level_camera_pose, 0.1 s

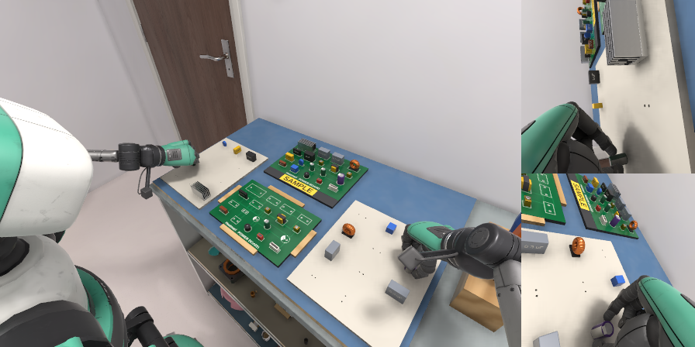R 256 506 283, 1 100 0, -2 0 100, 14, tips 15 27 125, 15 67 125, 6 44 74, -10 40 66, -22 39 59. L -277 507 690, 0 66 75, -100 6 -5, 5, tips 16 -29 124, 16 -54 126, 6 -45 63, -10 -43 56, -22 -41 51. Base. Camera 551, -6 64 76, 100 10 0
R564627321501600500498500600014t500500500i500500500m500500500r500500500l500500500 L431627422500566575400506495005t500500500i500500500m500500500r500500500l500500500 B500500500

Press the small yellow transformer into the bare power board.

Rt500499499 L431627422500566575400506495008t500502500i500498500
